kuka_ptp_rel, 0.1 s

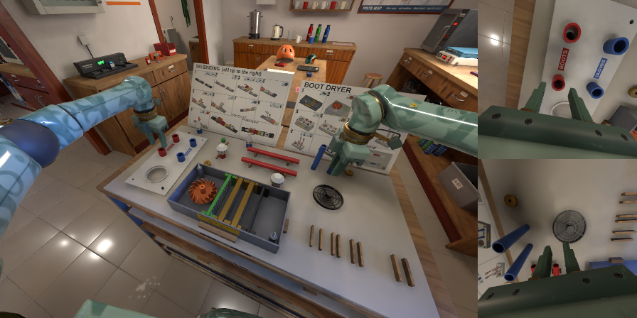R joints 101 40 -96 86 -119 104 -75, 546 -227 118, -1 1 -100, -100 3 1, 22. L joints 92 45 -84 57 117 -108 39, 600 422 92, 1 5 -100, -13 -99 -5, 44. Torso joints 313. Base. Camera 157 14 493, 71 12 -70, 17 -98 0

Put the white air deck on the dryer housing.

R: PTP_REL {A1 -0.17, A2 0.68, A3 0.12, A4 -3.25, A5 -0.11, A6 0.03, A7 1.77}
L: PTP_REL {A1 0.02, A2 0.00, A3 -0.01, A4 0.05, A5 0.00, A6 -0.02, A7 0.06}
